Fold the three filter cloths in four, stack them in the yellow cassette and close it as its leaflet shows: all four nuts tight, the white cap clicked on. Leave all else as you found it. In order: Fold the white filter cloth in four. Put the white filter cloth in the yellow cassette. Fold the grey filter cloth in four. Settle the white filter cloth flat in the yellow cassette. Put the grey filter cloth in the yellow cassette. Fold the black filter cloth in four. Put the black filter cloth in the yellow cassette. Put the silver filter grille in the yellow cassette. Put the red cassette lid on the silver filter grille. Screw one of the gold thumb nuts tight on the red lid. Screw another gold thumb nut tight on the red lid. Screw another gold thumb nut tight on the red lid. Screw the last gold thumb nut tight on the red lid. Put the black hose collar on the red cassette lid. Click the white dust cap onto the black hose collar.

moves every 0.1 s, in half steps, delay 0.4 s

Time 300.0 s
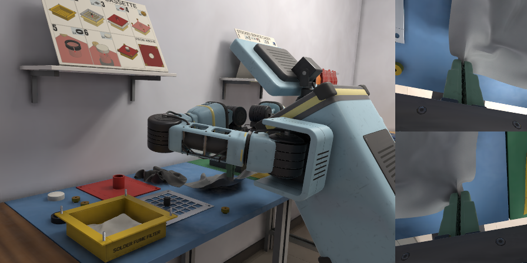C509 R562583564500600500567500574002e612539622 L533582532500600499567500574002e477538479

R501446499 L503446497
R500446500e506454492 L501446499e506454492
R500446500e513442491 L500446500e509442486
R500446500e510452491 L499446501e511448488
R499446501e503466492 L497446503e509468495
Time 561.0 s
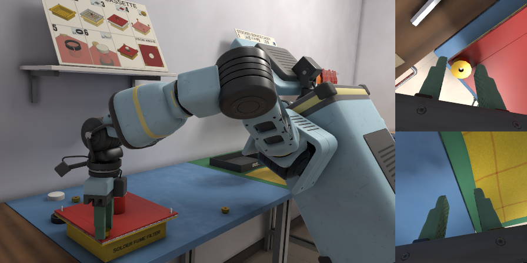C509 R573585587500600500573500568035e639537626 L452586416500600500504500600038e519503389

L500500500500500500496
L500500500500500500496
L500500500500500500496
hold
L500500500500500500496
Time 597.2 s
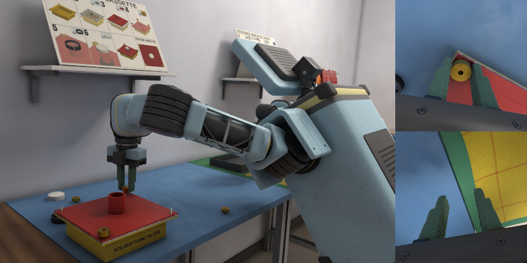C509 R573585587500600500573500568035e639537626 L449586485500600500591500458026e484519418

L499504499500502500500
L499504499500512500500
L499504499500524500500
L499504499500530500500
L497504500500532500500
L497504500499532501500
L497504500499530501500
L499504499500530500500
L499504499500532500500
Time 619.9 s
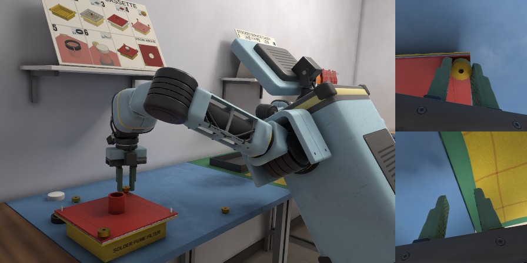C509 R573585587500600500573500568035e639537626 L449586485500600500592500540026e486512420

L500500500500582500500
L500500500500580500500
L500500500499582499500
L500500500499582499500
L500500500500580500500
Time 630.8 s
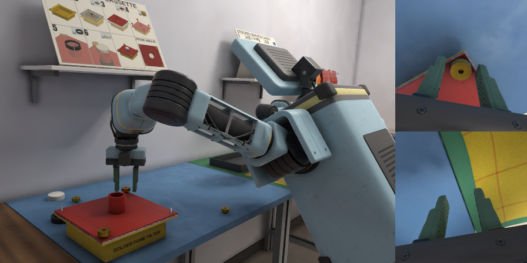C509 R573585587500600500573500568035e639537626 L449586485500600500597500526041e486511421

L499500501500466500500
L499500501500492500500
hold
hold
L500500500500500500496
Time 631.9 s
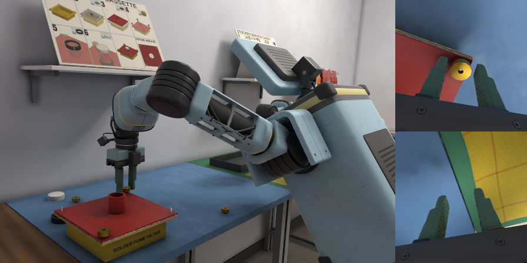C509 R573585587500600500573500568035e639537626 L449586485500600500556501583033e487508423

L500500500
L500500500500500500496
hold
hold
hold
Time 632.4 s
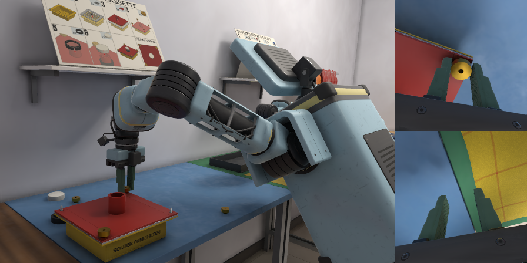C509 R573585587500600500573500568035e639537626 L449586485500600500556501583026e487508422

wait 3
L500500500500508500500
L500500500500538500500
L500500500500566500500
L500500500500578500500
L500500500499580499500
L500500500499580499500
L500500500500580500500
L500500500500582500500
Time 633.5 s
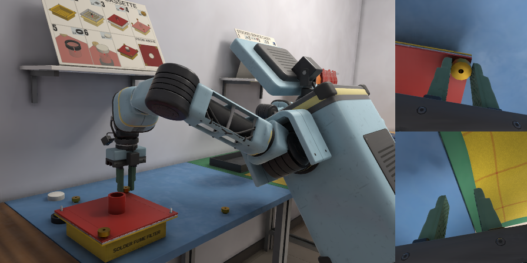C509 R573585587500600500573500568035e639537626 L449586485499600500580501560026e486510421

L500500500500582500500
L500500500500580500500
L500500500500580500500
L500500500500580500500
L500500500500582500500
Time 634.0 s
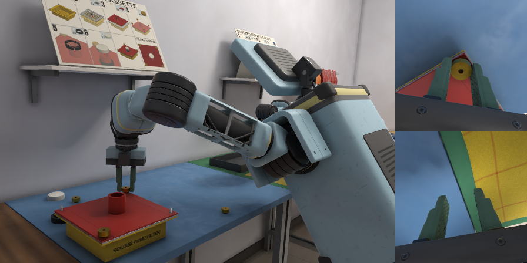C509 R573585587500600500573500568035e639537626 L449586485499600500599501490026e485514419

L500500500499582499500
L500500500499582499500
L500500500500580500500
L500500500500580500500
L500500500500582500500
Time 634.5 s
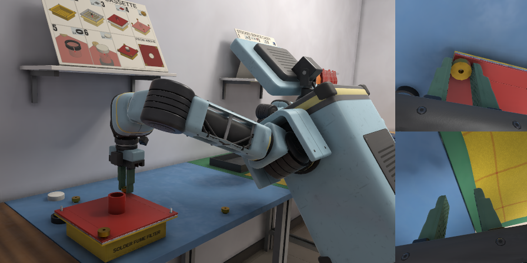C509 R573585587500600500573500568035e639537626 L449586485500600501566501425026e484517418

L500500500500580500500
L500500500500580500500
L500500500500582500500
L500500500500574500500
L500500500500544500500
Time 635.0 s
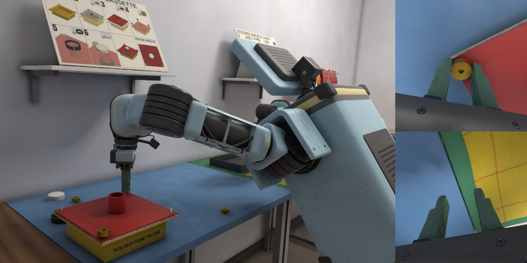C509 R573585587500600500573500568035e639537626 L449586485500600501497501400026e484519417

hold
hold
L500500500500500500515
hold
hold
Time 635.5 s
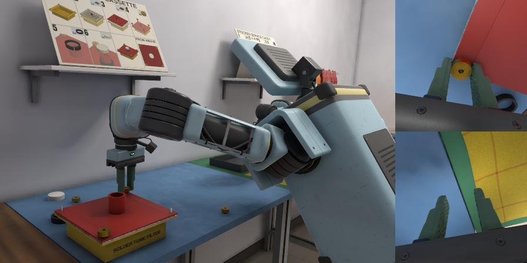C509 R573585587500600500573500568035e639537626 L449586485500600501444501417026e483520417

hold
hold
L500500500500490500500
L500500500500454500500
L500500500500418500500
L500500500500402500500
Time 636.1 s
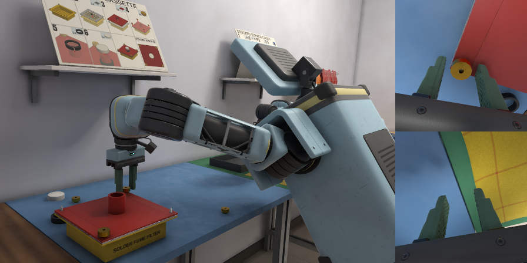C509 R573585587500600500573500568035e639537626 L449586485500600501444501417041e483520417

L499500501501400501500
L499500501500400500500
L500498500500400500500
L500500500500398500500
L501500501500398500500
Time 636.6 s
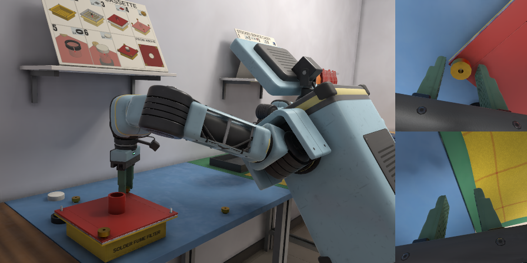C509 R573585587500600500573500568035e639537626 L449586485500600501500501400041e484518417

L500500500500400500500
L500500500500400500500
L500500500500400500500
L500500500499398501500
L500500500500400503500
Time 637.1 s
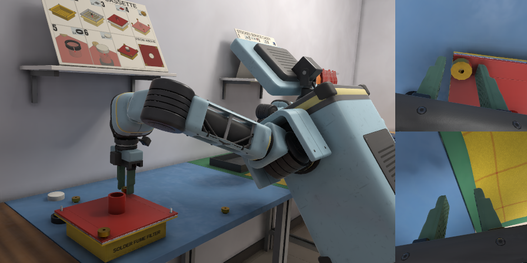C509 R573585587500600500573500568035e639537626 L449586485500600500580500440041e485515419

L501500499501400501500
L501498499500400500500
L500500500500398500500
L500500500500414500500
L499500499500454500500
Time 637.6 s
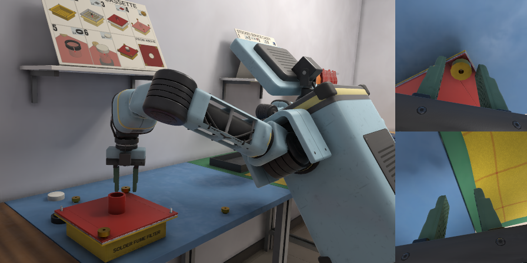C509 R573585587500600500573500568035e639537626 L449587485499600499596501529041e486511421

L499500499501486501500
L500500500
hold
hold
hold
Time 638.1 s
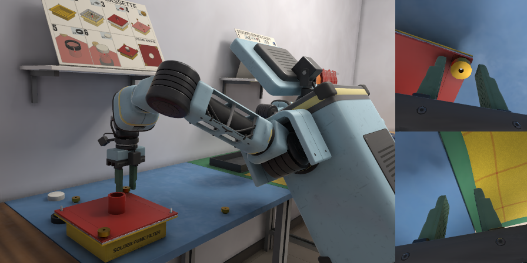C509 R573585587500600500573500568035e639537626 L449586485500600499556501583041e487507423

L500500500500500500496
hold
L500500500500500500496
L500500500500500500496
hold
L500500500500500500496
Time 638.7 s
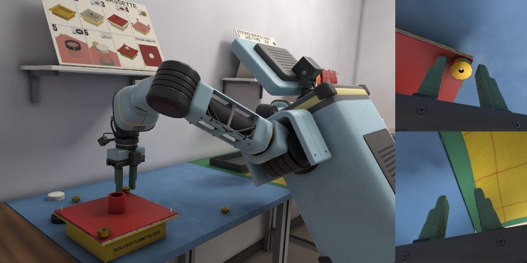C509 R573585587500600500573500568035e639537626 L449586485499600499556501583037e487507423

hold
L500500500500500500496
hold
L500500500499500499496
hold
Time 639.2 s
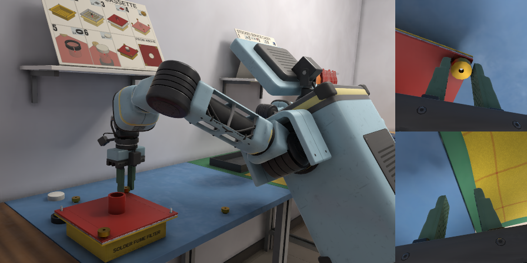C509 R573585587500600500573500568035e639537626 L449586485499600499556501583029e487507423

L500500500500500500500
hold
hold
hold
hold
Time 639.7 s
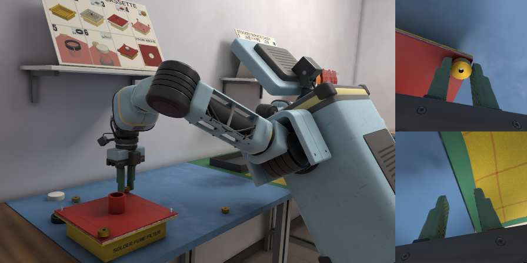C509 R573585587500600500573500568035e639537626 L449586485500600499556501583026e487507423

hold
L500500500500512500500
L500502500500544500500
L500502500500570500500
L500502500500580500500
L500500500500580500500
L500500500499580499500
L500500500499582499500
L500500500500582500500
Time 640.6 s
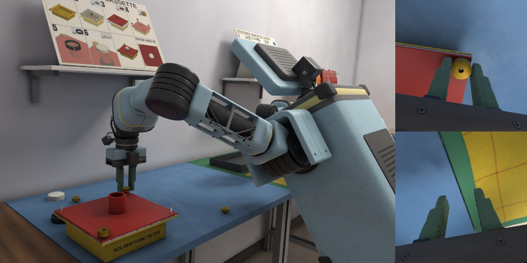C509 R573585587500600500573500568035e639537626 L449586485499600499582501558026e486510421

L500500500500580500500
L500500500500580500500
L500500500500580500500
L500500500499580499500
L500500500499580499500
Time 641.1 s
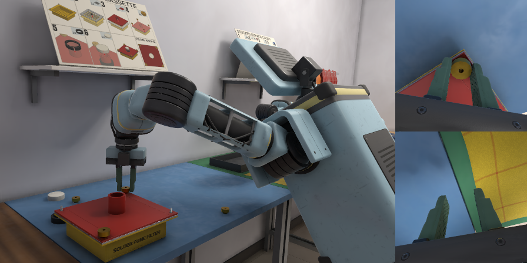C509 R573585587500600500573500568035e639537626 L449586485499600500599501486026e485514419

L500500500500580500500
L500500500500582500500
L500500500500582500500
L500500500500580500500
L500500500499580499500
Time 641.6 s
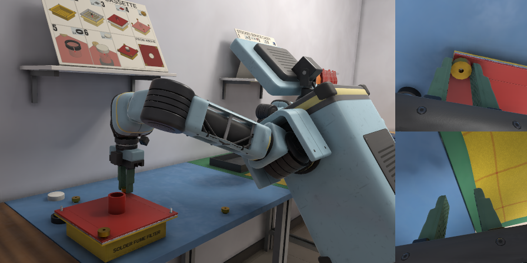C509 R573585587500600500573500568035e639537626 L449586485499600500564501423026e484517418

L500500500499580499500
L500500500500580500500
L500500500500580500500
L500500500500568500500
L500500500500538500500
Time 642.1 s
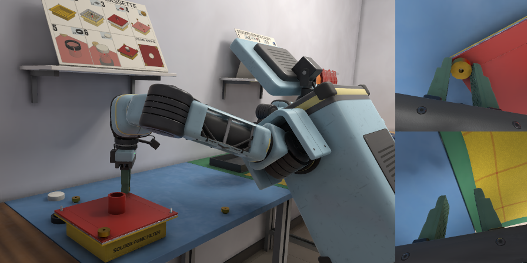C509 R573585587500600500573500568035e639537626 L449586485500600500494500400026e484519417

hold
hold
L500500500500500500515
hold
hold
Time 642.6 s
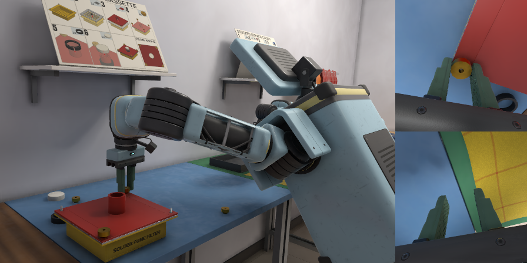C509 R573585587500600500573500568035e639537626 L449586485500600501444501417026e483520417

hold
hold
L500500500500484500500
L500500500500446500500
L500500500500414500500
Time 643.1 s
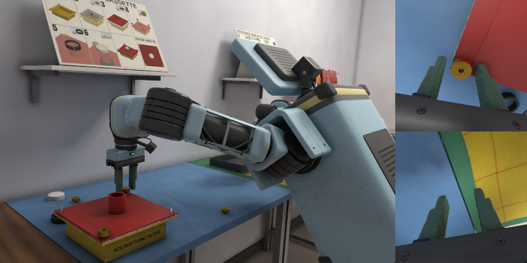C509 R573585587500600500573500568035e639537626 L449586485500600501444501417041e483520417

L500500500500402500500
L500500500500400500500
L500500500501400501500
L499500501501398501500
L500500503500398500500
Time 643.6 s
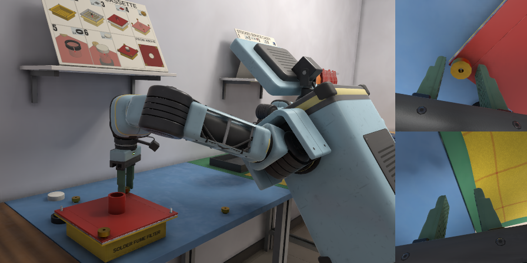C509 R573585587500600500573500568035e639537626 L449586485500600501494501400041e484519417

L500498500500398500500
L500498500500400500500
L501500499500400500500
L500500500500400500500
L500500500500400500500
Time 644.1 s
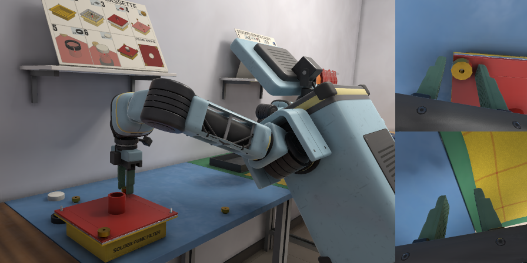C509 R573585587500600500573500568035e639537626 L449586485499600500577501436041e485515419

L500500500500400500500
L500500500500398500500
L501500499500398500500
L501500499501400501500
L500500500501422501500
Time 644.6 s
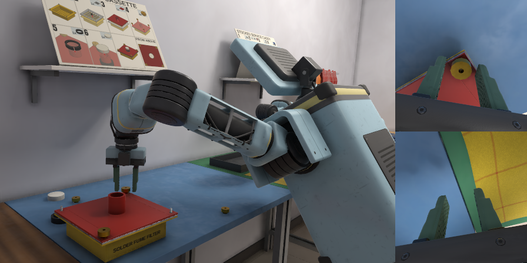C509 R573585587500600500573500568035e639537626 L449586485500600499597500523041e486511421

L500500500500462500500
hold
hold
L499500499500500500500
hold
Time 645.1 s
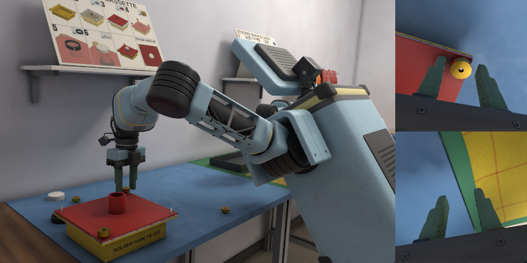C509 R573585587500600500573500568035e639537626 L449586485500600500557500582041e487507423

L500500500
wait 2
L500500500500500500496
hold
L500500500500500500496
hold
L500500500500500500496
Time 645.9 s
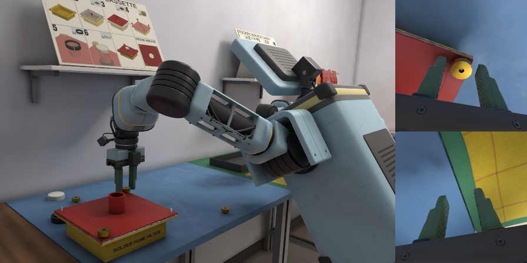C509 R573585587500600500573500568035e639537626 L449586485500600499556501583041e487507423

hold
L500500500500500500496
hold
L500500500500500500496
hold
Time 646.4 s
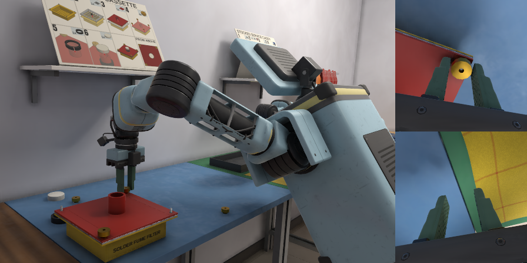C509 R573585587500600500573500568035e639537626 L449586485500600499556501583030e487507423

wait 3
L500500500500500500506
hold
hold
L500500500500518500500
L500500500500550500500
L500500500500572500500
L500500500499580499500
L500500500499582499500
L500500500500582500500
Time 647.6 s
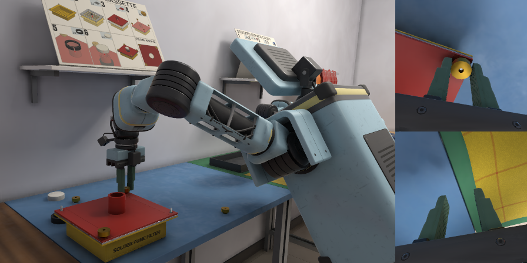C509 R573585587500600500573500568035e639537626 L449586485500600499564500577026e486509422

L500500500500580500500
L500500500500580500500
L500500500500580500500
L500500500500582500500
L500500500500580500500
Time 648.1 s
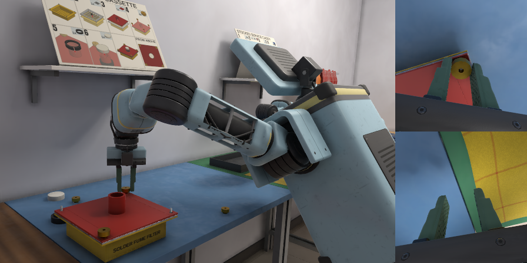C509 R573585587500600500573500568035e639537626 L449586485500600499599500513026e485513420

L500500500500580500500
L500500500500580500500
L500500500499580499500
L500500500499580499500
L500500500500582500500
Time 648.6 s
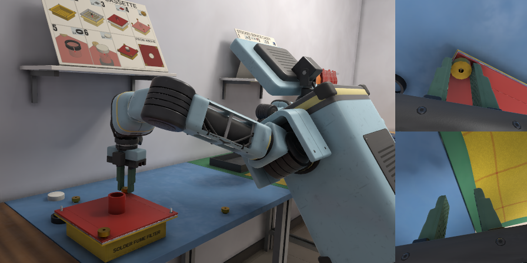C509 R573585587500600500573500568035e639537626 L449586485499600500582501443026e485516418

L500500500500582500500
L500500500500580500500
L500500500500580500500
L500500500500582500500
L500500500500580500500
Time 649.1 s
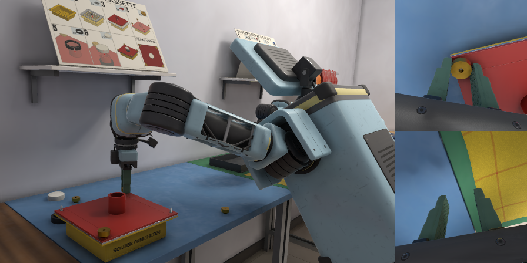C509 R573585587500600500573500568035e639537626 L449586485499600500521501402026e484518417

L500500500500562500500
L500500500500532500500
hold
hold
L500500500500500500515
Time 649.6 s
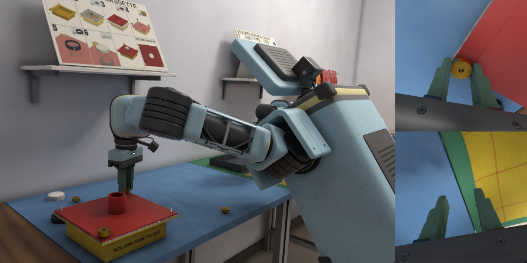C509 R573585587500600500573500568035e639537626 L449586485500600501450501413026e484520417

hold
hold
hold
hold
L500500500500478500500
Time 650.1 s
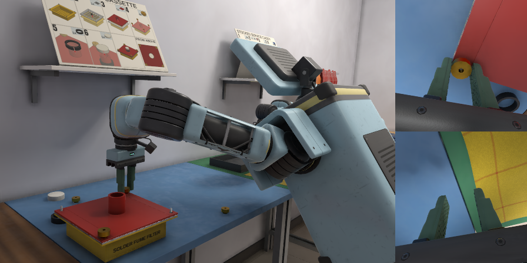C509 R573585587500600500573500568035e639537626 L449586485500600501443501418039e484520417

L500500500500438500500
L500500500500408500500
L500500500500400500500
L500500500500400500500
L499498501501400501500
L500500500501398501500
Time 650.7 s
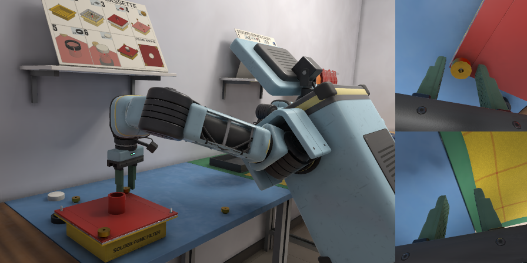C509 R573585587500600500573500568035e639537626 L449586485500600501470501405041e484519417

L500500500500398500500
L500500500500400500500
L500500500500400500500
L501500499500398500500
L500500500500398500500
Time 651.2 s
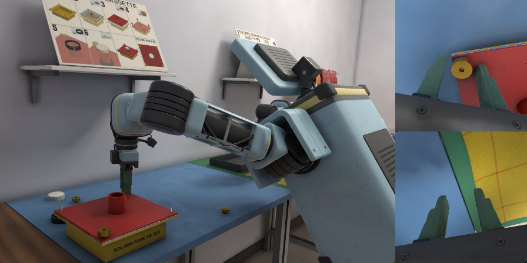C509 R573585587500600500573500568035e639537626 L449586485499600501559501419041e485516418

L500500500500400500500
L500500500500400500500
L500498500500400500500
L500500500500398500500
L500500500501400501500
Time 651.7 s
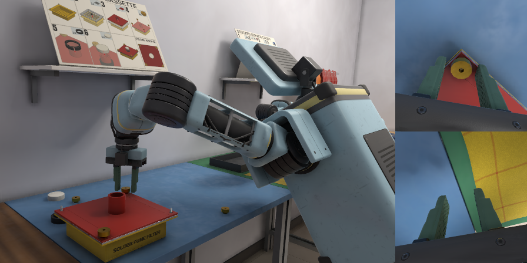C509 R573585587500600500573500568035e639537626 L449586485499600499600501499041e485512420

L500500500501430501500
L501500499500470500500
hold
hold
hold
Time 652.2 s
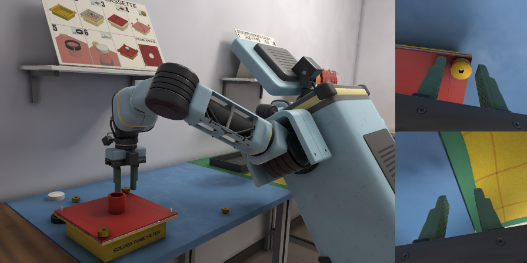C509 R573585587500600500573500568035e639537626 L449586485500600499562501578041e487508423

L500500500500500500496
hold
L500500500500500500496
L500500500500500500496
L500500500500500500496
L500500500500500500496
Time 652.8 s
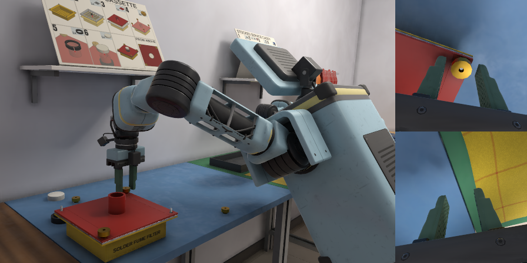C509 R573585587500600500573500568035e639537626 L449586485500600499557501582037e487508423

L500500500500500500496
L500500500500500500496
L500500500500500500496
hold
L500500500500500500496
